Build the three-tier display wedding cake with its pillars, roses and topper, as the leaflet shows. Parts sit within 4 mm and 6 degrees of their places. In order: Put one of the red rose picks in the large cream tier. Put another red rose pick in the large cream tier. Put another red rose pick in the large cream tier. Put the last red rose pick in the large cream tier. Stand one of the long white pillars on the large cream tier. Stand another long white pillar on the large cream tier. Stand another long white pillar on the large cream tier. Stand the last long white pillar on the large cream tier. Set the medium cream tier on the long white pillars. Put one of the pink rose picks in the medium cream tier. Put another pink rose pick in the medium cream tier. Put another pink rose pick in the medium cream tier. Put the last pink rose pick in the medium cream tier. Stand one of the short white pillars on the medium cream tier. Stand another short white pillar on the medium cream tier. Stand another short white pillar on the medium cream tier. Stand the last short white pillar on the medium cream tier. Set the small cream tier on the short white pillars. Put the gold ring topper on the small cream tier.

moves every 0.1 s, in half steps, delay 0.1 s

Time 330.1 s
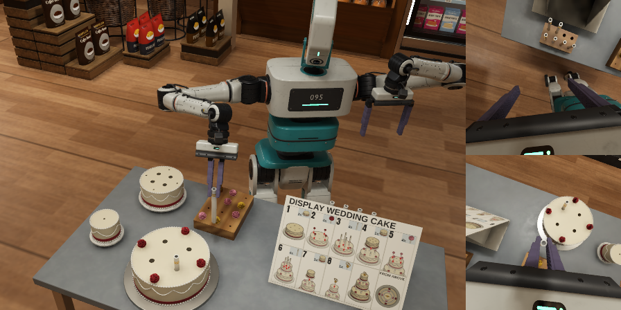C536 R488733512494591459401501515015e448690598 L639708575500600500401500489128e704663606

R416500433498512501500
R418498432499512502500
R417498430499512502500
R419500430498514501500
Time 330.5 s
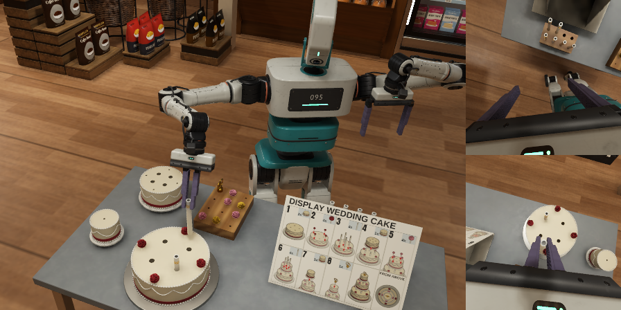C536 R469733498491591460403501524015e450691593 L639708575500600500401500489128e704663606

R420500432496514501500
R420500432497512503500
R425504436499510502500e537486449
R450518456499508502500e527496465
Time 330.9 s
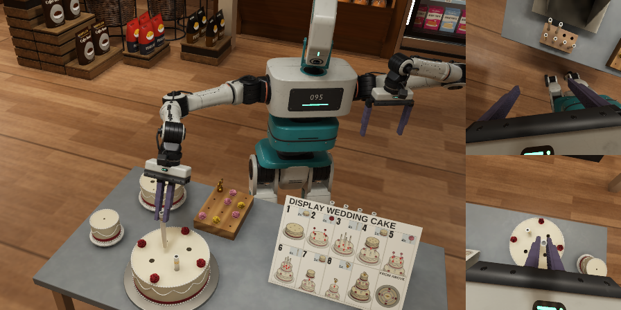C536 R450733483487591460406501533015e456690583 L639708575500600500401500489128e704663606

R477528478e511508486
R493522492
hold
hold
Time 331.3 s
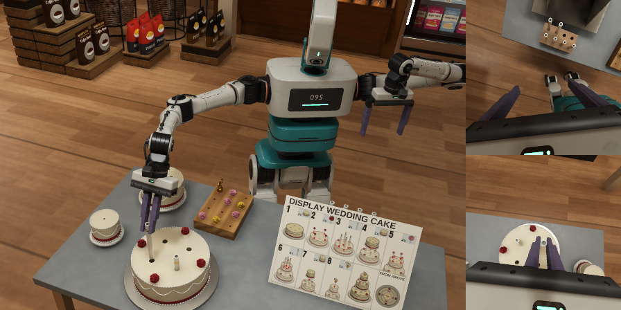C536 R443738478485591461407500536015e460690578 L639708575500600500401500489128e704663606

hold
R502500499
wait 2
R501498498
hold
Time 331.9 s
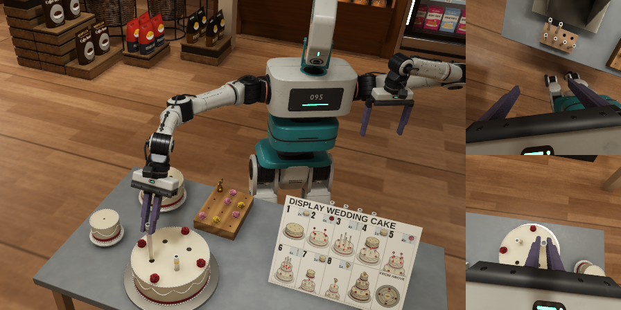C536 R443738478485591460407500536015e460690578 L639708575500600500401500489128e704663606

R502500499
hold
hold
R499504502499500498500
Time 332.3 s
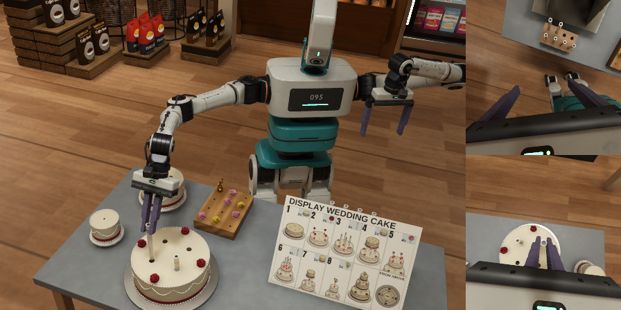C536 R443738477485591460407500536015e460690578 L639708575500600500401500489128e704663606

R499510502
R499520502
R499528502
R500538500
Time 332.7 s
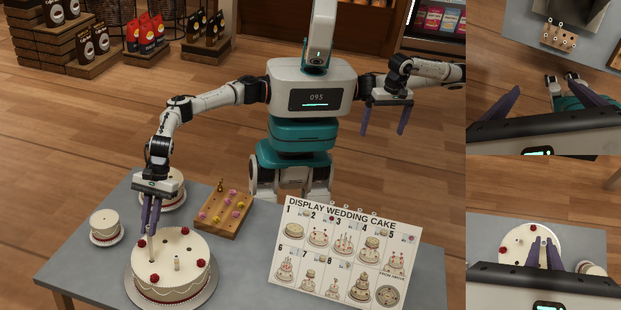C536 R443741478485591460407501536015e459691578 L639708575500600500401500489128e704663606

R502548499
R500564500
R500570500
R500562500
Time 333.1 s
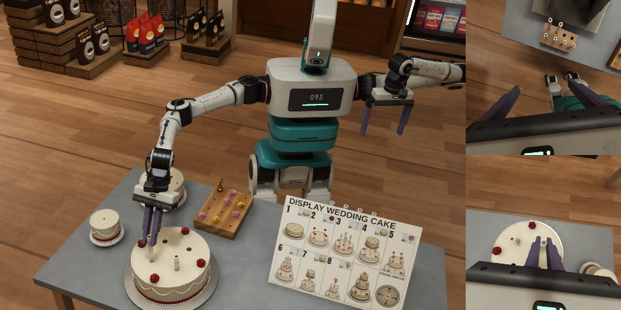C536 R443753478485591460407501536015e458695579 L639708575500600500401500489128e704663606

R500546500
R501530502
R501520502
R500510500
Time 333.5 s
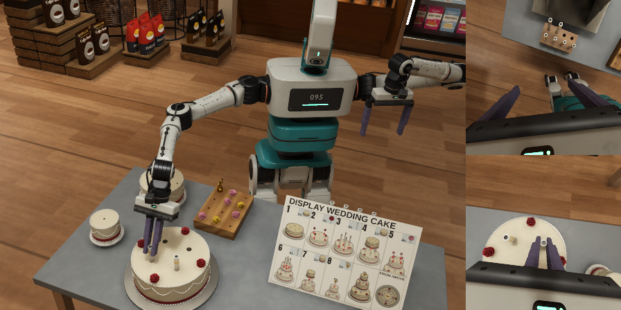C536 R443762478485590460407501536015e458699580 L639708575500600500401500489128e704663606

hold
hold
R500500500500500500515
hold
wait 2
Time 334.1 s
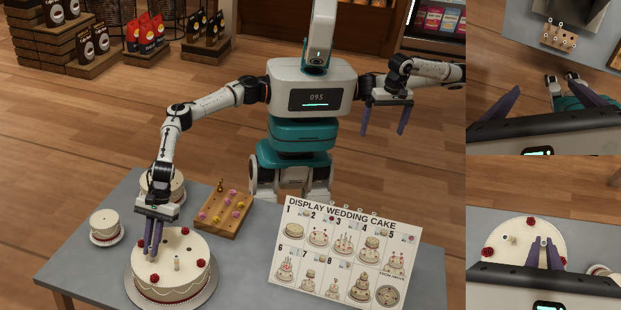C536 R443763478485590460407501536015e458699580 L639708575500600500401500489128e704663606

hold
hold
R500488500
R500468500
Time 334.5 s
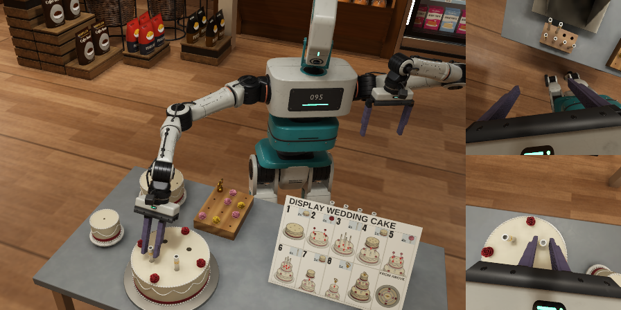C536 R443763478485591460407501536030e458699580 L639708575500600500401500489128e704663606

R502442501e496472501
R507418504e498466501
R523412516500496500500
R548428536502492499500
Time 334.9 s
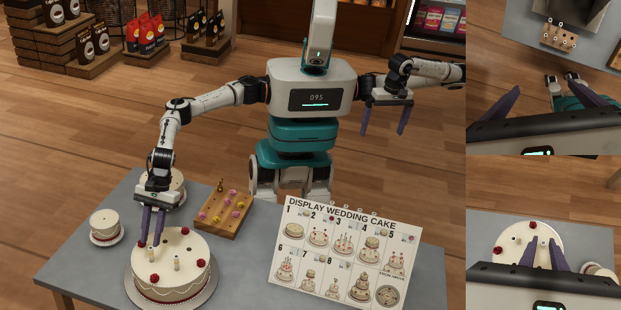C536 R444748478486590460407501535030e458694580 L639708575500600500401500489128e704663606

R567454549502488499500
R580480558500486500500
R585496563500484500500
R588502564502484499500
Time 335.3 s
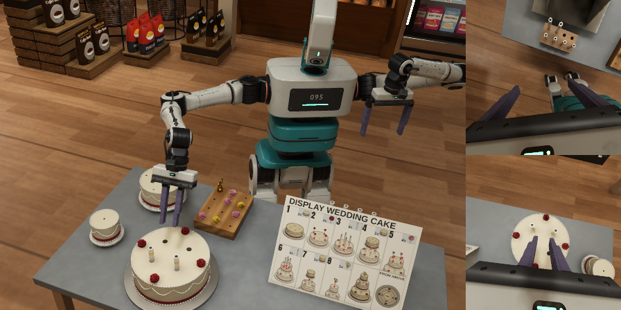C536 R460739489489590458404500527030e453692588 L639708575500600500401500489128e704663606

R588504564504484499500
R589504563501484498500
R589504563501484498500
R590504565504484499500
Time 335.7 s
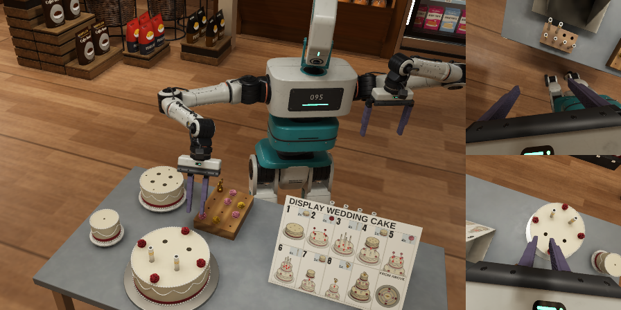C536 R479739503493590457401500515030e449693596 L639708575500600500401500489128e704663606

R591504563504482499500
R592504558501482498500e500494500
R594504556501482498500e505494490
R597504553502482499500e512496476
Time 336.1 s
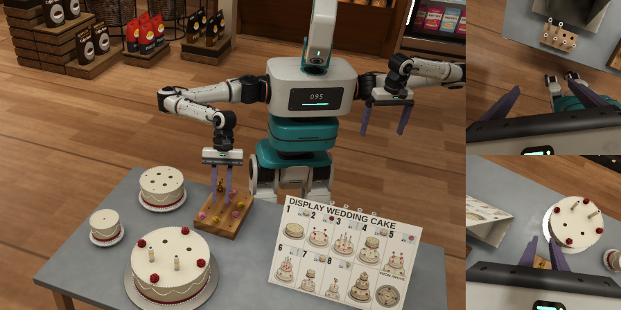C536 R499740516499590457400500503030e448692598 L639708575500600500401500489128e704663606

R599504546502482499500e518498463
R600504542502482499500e527496450
R602506537502482499500e533498440
R603506532502482499500e541496434
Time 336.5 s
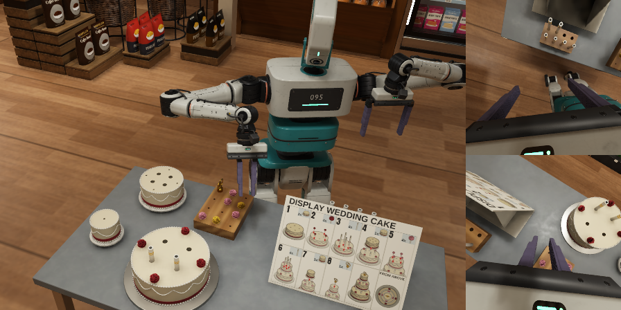C536 R521740525504590458401500489030e452692590 L639708575500600500401500489128e704663606

R603508526501482498500
R606508521499482498500
R606508515500482500500
R607508508502482499500
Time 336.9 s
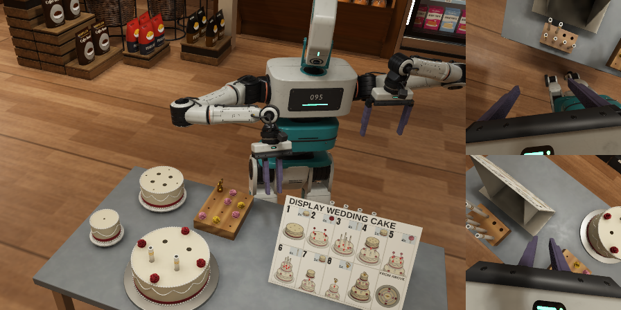C536 R545742530510591459403500476030e463691574 L639708575500600500401500489128e704663606

R607508502502482499500e581496437
R606510498499482498500e586496446
R606510492499482498500e582502453
R605510488499482498500e588504460
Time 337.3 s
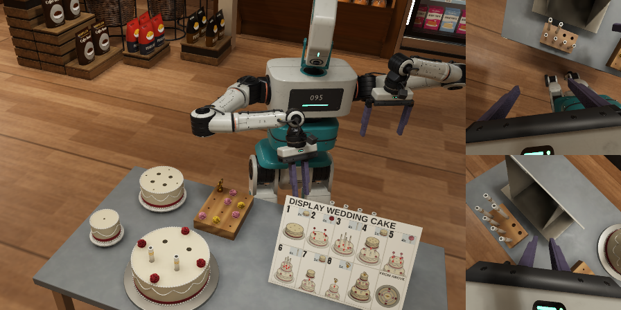C536 R568744530515591461407500463030e481691559 L639708575500600500401500489128e704663605

R606510486499482498500e586504466
R606512486499480498500e584508473
R604510484499482498500e584508480
R604510484498482499500e585506485
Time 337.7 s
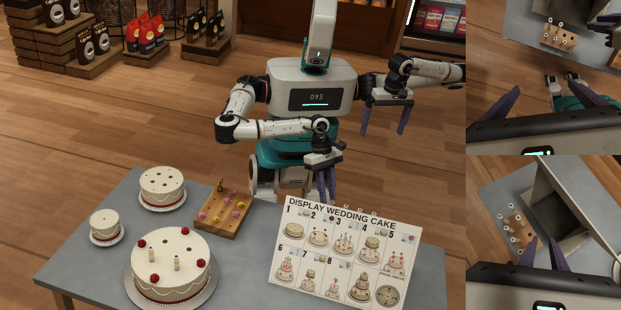C536 R592747526521591464413500450030e501692550 L639708575500600500401500489128e704663605

R604514484498482501500e587506491
R602514485499482498500e584508496
R580520489499486498500e563510500
R544532493
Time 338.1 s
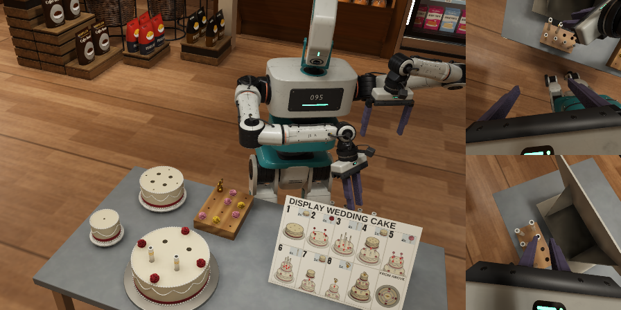C536 R614750523525591467420500440030e521693548 L639708575500600500401500489128e704663605

R517530495499498498500
hold
hold
hold
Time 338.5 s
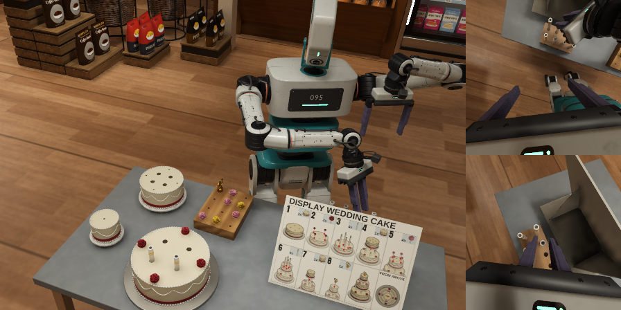C536 R618754522526591467421500438030e526696548 L639708575500600500401500489128e704663605

hold
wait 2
R498500501
hold
hold
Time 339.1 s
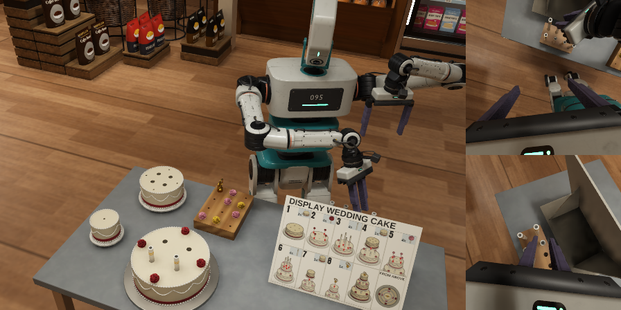C536 R618754522526591467421500438030e526696548 L639708575500600500401500489128e704663606

hold
R499506498498498501500
R501514498
R502526499
R500536500
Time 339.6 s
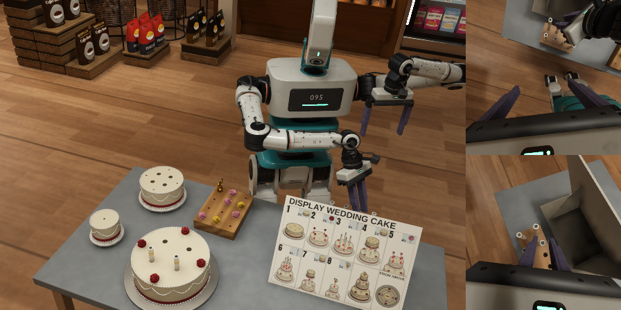C536 R618756522526591467422500437030e525696548 L639708575500600500401500489128e704663606

R499538498
R500534500
R500520500
hold
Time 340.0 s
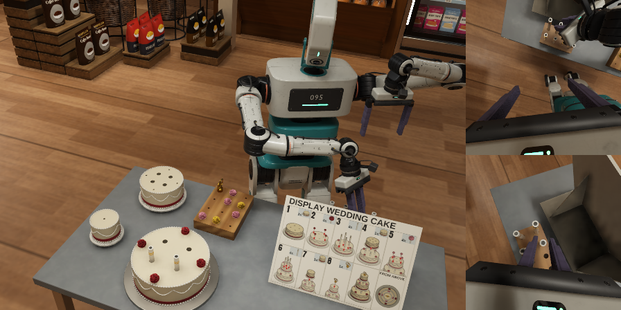C536 R618764522526591467422499437030e526701548 L639708575500600500401500489128e704663606

hold
R500498500500500500478
hold
R500500500
hold
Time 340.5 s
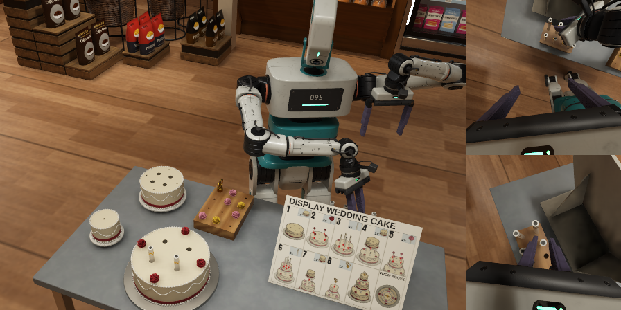C536 R618764521526591467422499437030e526701548 L639708575500600500401500489128e704663606

hold
hold
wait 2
R500476500
R498450501
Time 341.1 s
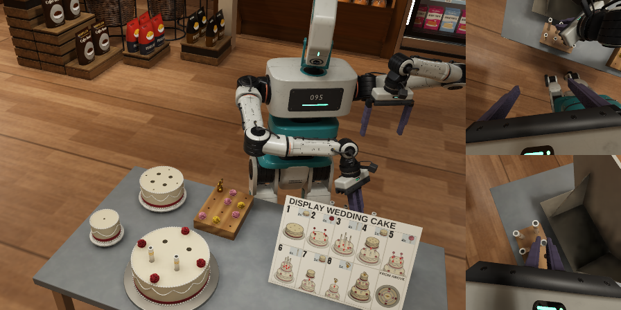C536 R618764521526591467422500437015e526701548 L639708575500600500401500489128e704663606

R494422502
R485408504e485448498 Le499500498
R453422512e456454498
R422446519e425472501
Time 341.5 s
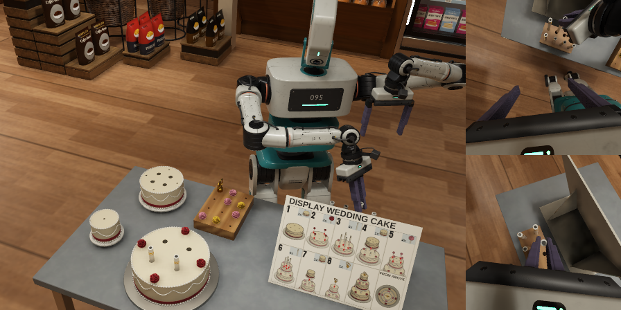C536 R616749522526591467422500437015e524693548 L639708575500600500401500489128e704663605

R402470522e402488506
R395482525
R391488528
R393490527
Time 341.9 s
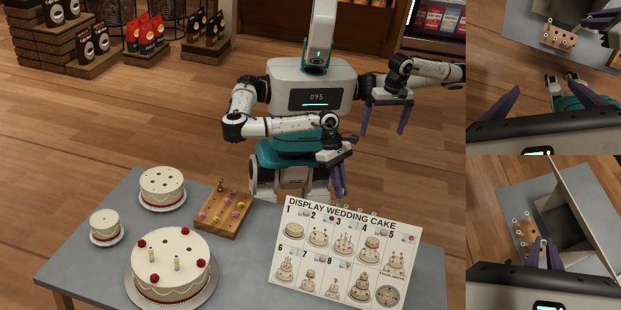C536 R597740527527590466422500437015e504689550 L639708575500600500401500489128e704663605

R393488525
R390488524
R391490517
R391490511e396498572
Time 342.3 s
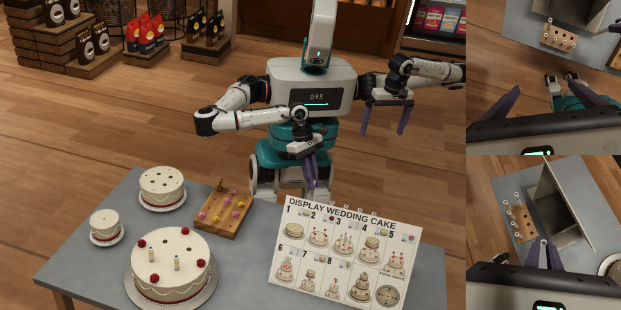C536 R573737533527590466422500437015e481690559 L639708575500600500401500489128e704663605

R390490503
R390490495
R392492486502500499500
R393494477
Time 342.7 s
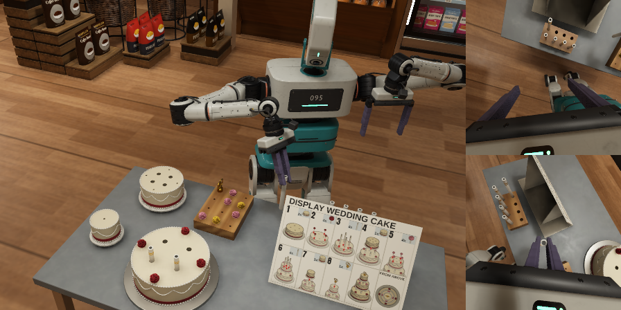C536 R549734535526590467422500437015e460691577 L639708575500600500401500489128e704664605

R395494468
R396494459
R401496452e477498550
R405498445e487496533
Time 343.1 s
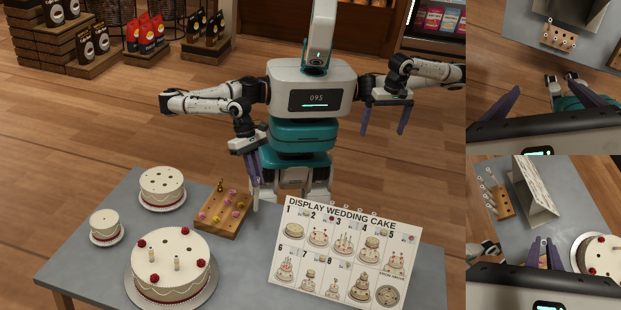C536 R525733529527590467422501437015e450692595 L639708575500600500401500489128e704664605

R409498437
R412500434
R415500431
R417500429
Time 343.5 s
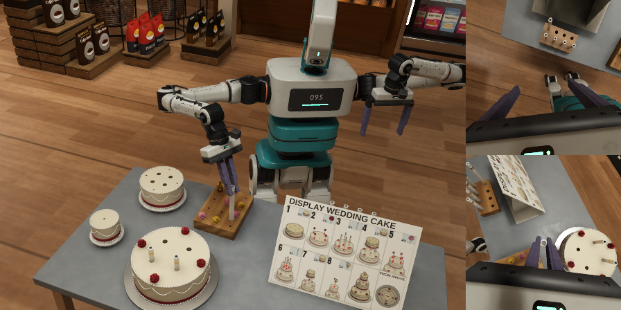C536 R504732516528591468422501437015e448692599 L639708575500600500401500489128e704663605

R416500427
R416500427
R417502429
R423506435
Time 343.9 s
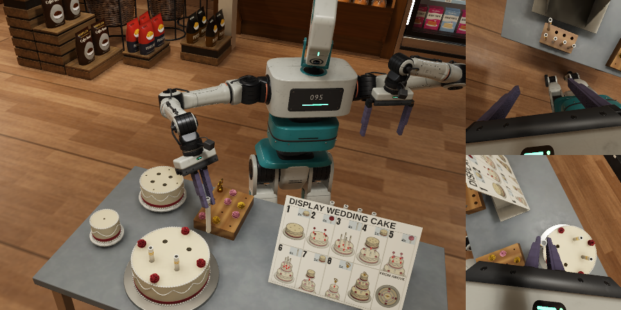C536 R485732500528591468422501437015e451693592 L639708575500600500401500489128e704663605

R449520454e517498472
R476530476e505502488
R491522490e499504498
R499508496e498502501
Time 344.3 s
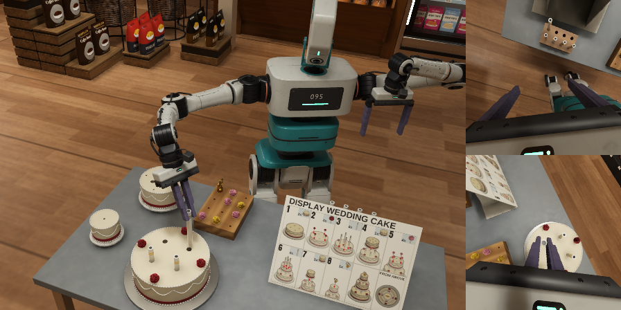C536 R473737491527591468422501437015e454693586 L639708575500600500401500489128e704663605

hold
hold
hold
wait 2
R502500501
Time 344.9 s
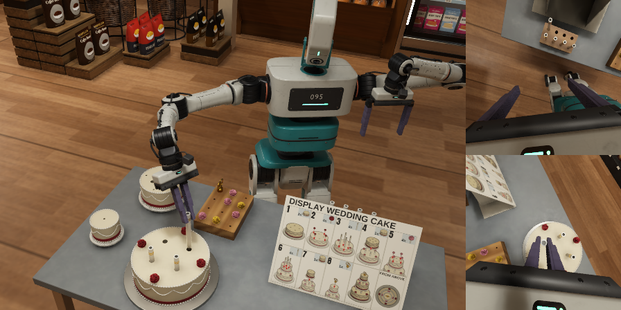C536 R473738490527591467422500437015e454693586 L639708575500600500401500489128e704663605

hold
hold
hold
R498504501498500501500
R498510501
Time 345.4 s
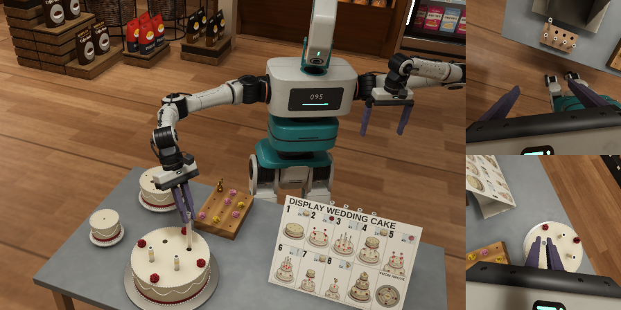C536 R473738490527591467422500437015e454693586 L639708575500600500401500489128e704663605

R498520501
R500528500
R500538500
R500550500
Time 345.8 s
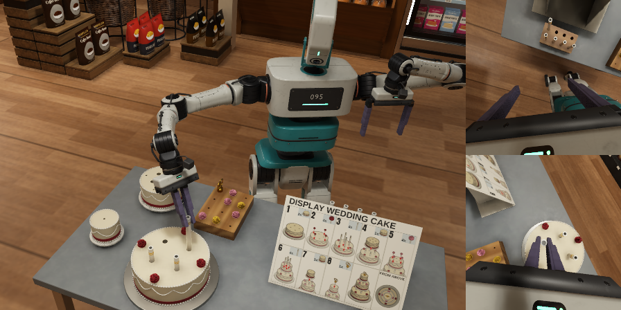C536 R473743491526590467422500437015e453694587 L639708575500600500401500489128e704663605

R500564500
R500570500
R500558500
R500544500
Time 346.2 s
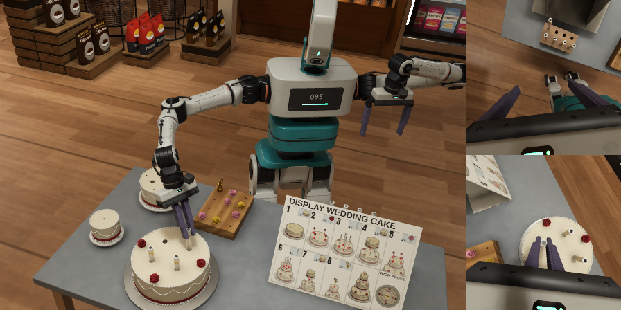C536 R473757491526591467422500437015e453698588 L639708575500600500401500489128e704663605

R500530500
R500520500
R500508500
hold
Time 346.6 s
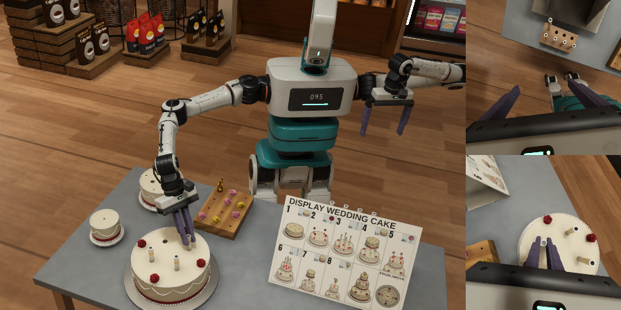C536 R473763490526590466422500437015e453700588 L639708575500600500401500489128e704663605

hold
R500500500500500500515
hold
hold
hold
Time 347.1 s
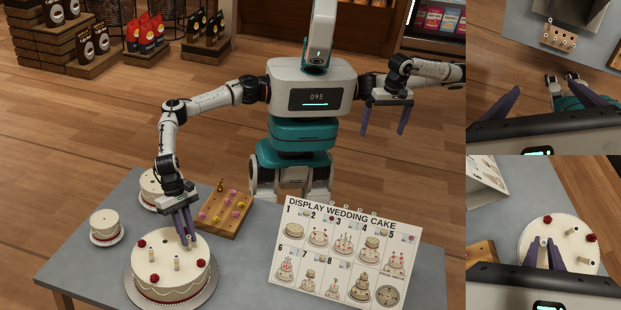C536 R473763491526590466422499437029e453700588 L639708575500600500401500489128e704663605

hold
hold
R500488500
R500468500
R502440501
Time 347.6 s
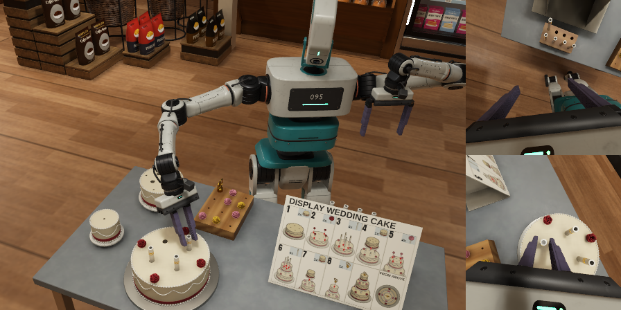C536 R473761491526590467422500437030e453700588 L639708575500600500401500489128e704663605

R506414507e496472501
R522412519501498502500
R548428536500496500500
R570456553500496500500
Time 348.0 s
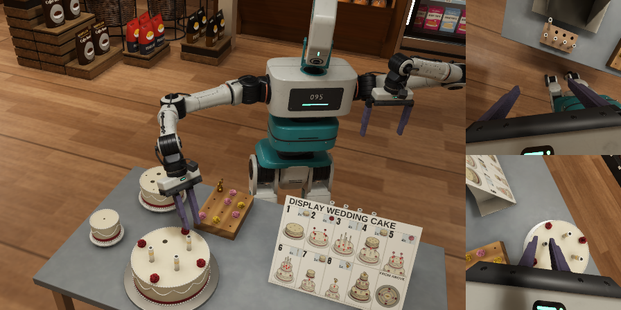C536 R477744493526590466423499437030e452695589 L639708575500600500401500489128e704663605

R580480560500496500500
R586496565502494499500
R588502566
R588502564501494498500
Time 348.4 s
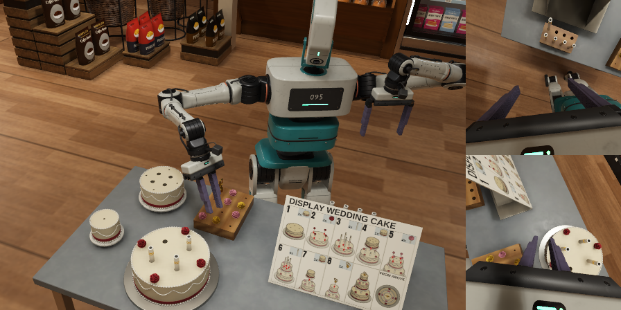C536 R495739506526591467425498434030e449694596 L639708575500600500401500489128e704663605

R588502564501494498500
R591502563501494498500
R592504558502494499500
R595504553502494499500e511498472
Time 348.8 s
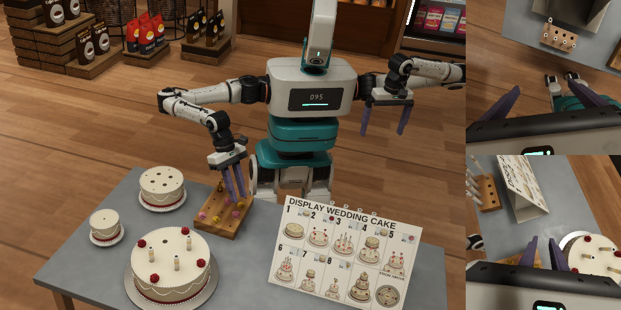C536 R515739520528590468427498432030e448694598 L639708575500600500401500489128e704663605

R597506547502494499500e519498457
R601506539501494498500e527498444
R603508532501494498500
R603508526502494499500
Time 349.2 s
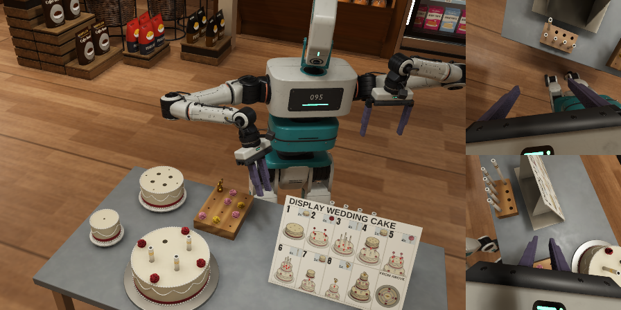C536 R537741529529591469430499429030e452694589 L639708575500600500401500489128e704663605

R606510519502494499500
R607512510500494500500
R606514505500494500500e578498423
R606514500499496498500
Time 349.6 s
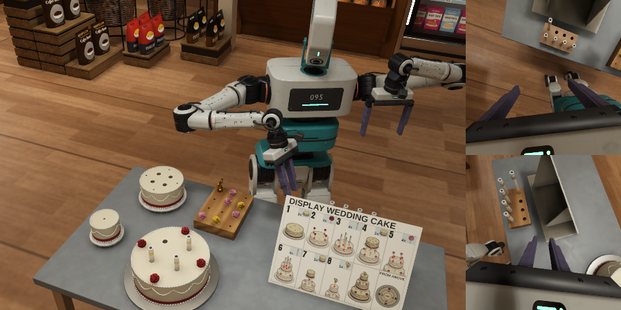C536 R560743532530591472433499426030e466695571 L639708575500600500401500489128e704663605

R605512494499496498500
R605516488499494498500
R603516482499494498500
R602516478499496498500
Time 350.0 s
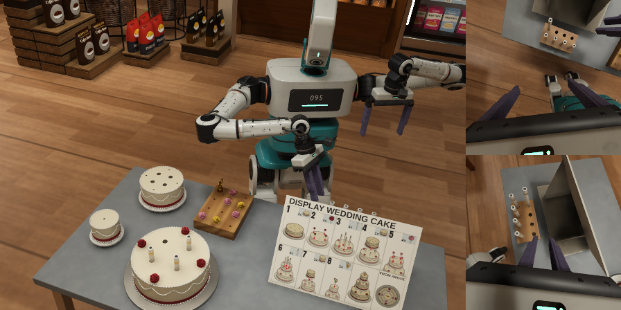C536 R584747530532591473436499423030e486695556 L639708575500600500401500489128e704663605

R603516476500496500500
R603518474500496500500
R602516472498496499500e594504487
R601516475497494497500e592502494
